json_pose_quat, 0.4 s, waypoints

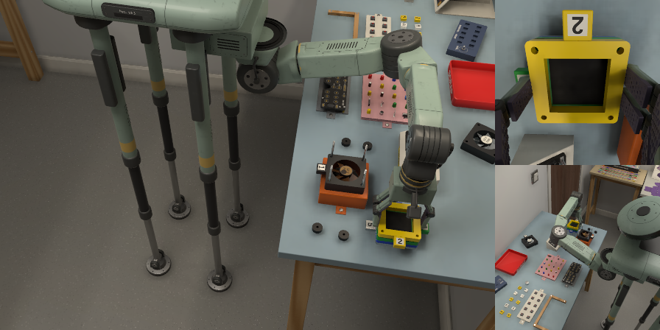R 619 -360 46, 0 0 -100, -100 -5 0, 89. Base. Camera 443 -1081 1025, -15 63 -77, 98 22 0
{"arm": {"position": [0.619, -0.360, 0.046], "rotation": [0.001, -0.726, 0.688, -0.001], "gripper": 0.089}, "base": [0.000, 0.000, 0.000]}

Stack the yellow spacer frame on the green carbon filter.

{"arm": {"position": [0.619, -0.360, 0.043], "rotation": [0.000, -0.726, 0.688, -0.001], "gripper": 0.102}}
